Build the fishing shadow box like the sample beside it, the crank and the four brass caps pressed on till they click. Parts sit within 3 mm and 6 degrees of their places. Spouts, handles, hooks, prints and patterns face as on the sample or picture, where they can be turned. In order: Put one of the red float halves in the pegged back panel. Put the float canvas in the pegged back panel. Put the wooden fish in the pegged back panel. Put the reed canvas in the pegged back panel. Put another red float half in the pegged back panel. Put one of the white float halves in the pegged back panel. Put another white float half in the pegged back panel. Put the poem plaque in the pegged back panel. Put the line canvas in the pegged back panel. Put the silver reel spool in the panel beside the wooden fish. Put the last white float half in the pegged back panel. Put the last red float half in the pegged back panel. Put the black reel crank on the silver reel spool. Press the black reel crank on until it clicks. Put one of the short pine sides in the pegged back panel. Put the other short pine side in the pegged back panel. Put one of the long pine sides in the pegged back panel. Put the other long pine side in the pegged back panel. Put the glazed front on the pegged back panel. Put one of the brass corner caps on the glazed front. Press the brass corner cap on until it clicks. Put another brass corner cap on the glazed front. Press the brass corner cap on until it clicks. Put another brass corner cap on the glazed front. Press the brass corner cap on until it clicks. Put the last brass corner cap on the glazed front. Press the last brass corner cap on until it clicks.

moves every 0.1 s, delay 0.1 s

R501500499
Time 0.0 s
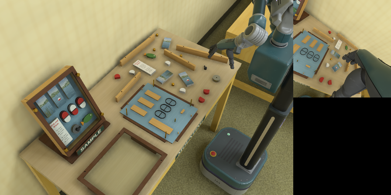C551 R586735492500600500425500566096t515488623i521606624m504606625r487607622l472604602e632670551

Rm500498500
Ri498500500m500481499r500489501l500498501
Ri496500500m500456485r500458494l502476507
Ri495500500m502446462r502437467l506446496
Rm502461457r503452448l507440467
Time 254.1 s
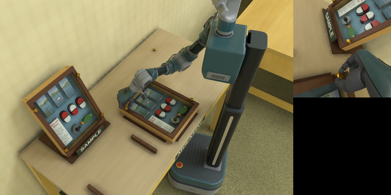C551 R471818486501600501403501475006t516531624i516559626m507545563r490543556l478542551e550792549

hold
R500501500
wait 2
Rt500506498i501494498
R501500499t499500500i500501500
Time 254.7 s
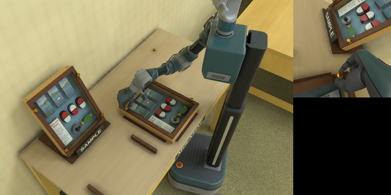C551 R471818486500600501403501475007t516531624i516560626m507545563r490543556l478542551e550792549

Rt500499500
Rt500499500i500502500
Rt500498500
Rt500497500i499503500
Rt500494500i499507500m500498503r500499502l501498502
R501498499t500497500m500499504r500498506l500499502
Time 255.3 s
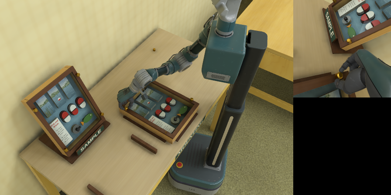C551 R472818486501600501403501475013t515526625i515565626m507545564r490542557l478542551e551792549

R501493499t500499500m500499507r500499505l500499504
R502488500r500499503l500499503
R507488502m500500503r500500502l501498504
R513491505499500500500m499500502r500500502l501499503
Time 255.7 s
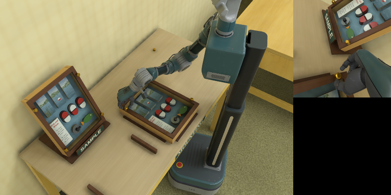C551 R472814486500600501403501475016t515525625i515569626m507544570r490541562l478540556e550791549

R516495505m499500502r500500502l501500504
R514499505m500500502r500500502l500500502
R508502502m500500502r500500502
R503505500m500500502
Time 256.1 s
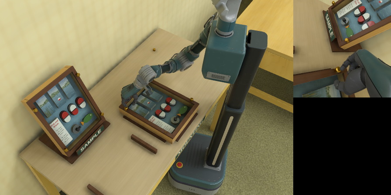C551 R477814488500600500403500475016t515525625i515569626m506543572r490541565l478539559e554793552

R500507499r500499501
R501510500
R502513501
R502516501
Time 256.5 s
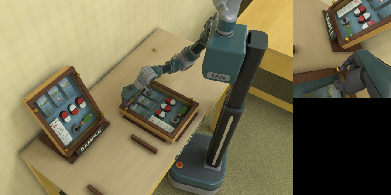C551 R477815488499600499403498475015t515525625i515567625m506543574r490540566l478539559e555793552

R502516501
hold
Ri500502501
hold
Ri500503501
R504506504501500497500t500497500i500508502
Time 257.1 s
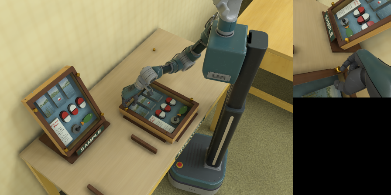C551 R477815488497600499403497475014t515525625i515566624m506543574r490540566l478539559e555794552

R504490509500500499500i500509502e499498510
R506481523500499501500t500497500i500508501e502497522
R509480540500498501500i500502500e509496535
R515489554500497500500i500498499e519495545
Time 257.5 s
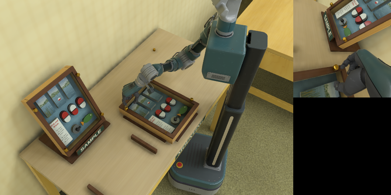C551 R478810494496600498403496474022t515522625i515575626m506543574r490540566l478539559e557793560

R518496561500497499500
R518499564501496499500i500498500
R518500564501496499500
R517500564501495500500
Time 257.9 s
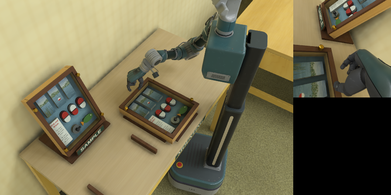C551 R485808519497600499405497470021t515522625i516573626m506543574r490540566l478539559e569789581

R517501563500495499500
R517500564500495499500
R517500564500495499500
R517500564501494500500
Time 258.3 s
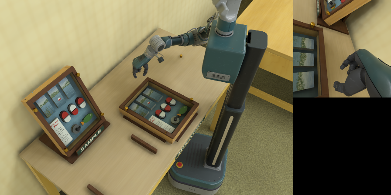C551 R492808545498600498407497463021t515522625i516572626m506543574r490540566l478539559e584778600

R517501564501494500500
R517500563501495499500
R518500563500495499500
R517500563500495499500
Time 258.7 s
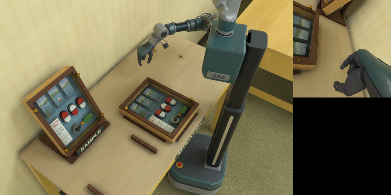C551 R499809571499600499410498456021t515522625i516572626m506543574r490540566l478539559e598762613

R517500564500495500500
R517500564500495500500
R518501563501495500500
R518505562501495499500
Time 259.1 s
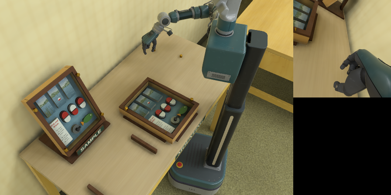C551 R506809597499600499413498450021t515522625i516572626m506543574r490540566l478539559e607747619

R517512561500495499500
R514523553500496500500
R511535539500497500500
R507539523501497500500
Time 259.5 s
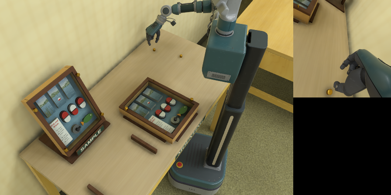C551 R512815621499600499416499445021t515522625i516572626m506543574r490540566l478539559e607749619

R504536510
R502525502
R501512498
hold
